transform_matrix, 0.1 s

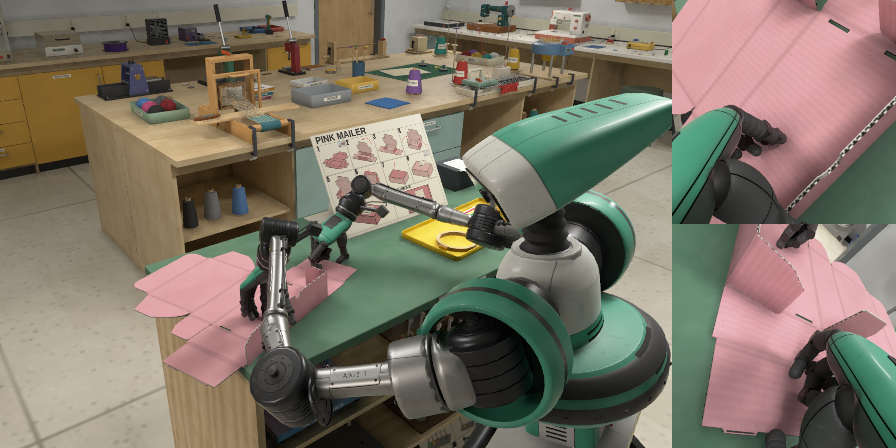R 629 -209 0, 3 7 -100, 28 96 7, 32, tips 14 13 108, 16 77 107, 6 44 74, -10 40 66, -22 39 59. L 568 65 31, -29 5 -96, -94 17 29, 93, tips 15 8 124, 20 -96 127, 3 -104 122, -12 -97 121, -28 -97 106. Base. Camera -133 835 734, 52 -74 -43, -81 -58 0
right matrix: -0.958 0.284 0.030 0.629 0.286 0.956 0.067 -0.209 -0.010 0.073 -0.997 0.000; gripper: 0.032; thumb: 0.014 0.013 0.108; index: 0.016 0.077 0.107; middle: 0.006 0.044 0.074; ring: -0.010 0.040 0.066; little: -0.022 0.039 0.059
left matrix: -0.178 -0.941 -0.289 0.568 -0.984 0.170 0.050 0.065 0.002 0.293 -0.956 0.031; gripper: 0.093; thumb: 0.015 0.008 0.124; index: 0.020 -0.096 0.127; middle: 0.003 -0.104 0.122; ring: -0.012 -0.097 0.121; little: -0.028 -0.097 0.106
base: 0.000 0.000 0.000

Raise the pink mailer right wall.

right matrix: -0.958 0.285 0.029 0.631 0.286 0.954 0.087 -0.201 -0.003 0.092 -0.996 0.010; gripper: 0.016; thumb: 0.019 0.019 0.106; little: -0.021 0.039 0.059
left matrix: -0.181 -0.919 -0.350 0.564 -0.983 0.172 0.057 0.067 0.008 0.354 -0.935 0.015; gripper: 0.092; thumb: 0.015 0.007 0.124; index: 0.021 -0.101 0.125; middle: 0.004 -0.103 0.126
base: 0.000 0.000 0.001
